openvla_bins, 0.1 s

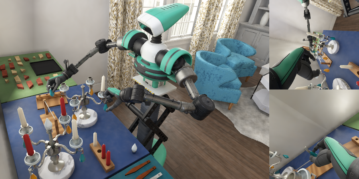R -529 8 1192, 5 80 -59, -100 4 -3, 5, tips 15 33 124, 15 61 125, 7 45 63, -10 43 56, -22 42 51. L -135 80 922, -67 65 37, 27 67 -69, 21, tips 15 -22 124, 15 -72 125, 6 -43 74, -10 -40 66, -21 -39 59. Base. Camera 891, 9 -85 -52

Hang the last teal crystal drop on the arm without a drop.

129 125 125 130 127 125 0 128 128 128 128 128 128 128 128 128 128 128 128 128 128 128 125 126 130 126 127 132 55 128 128 128 128 128 128 128 128 128 128 128 128 128 128 128 128 128 128
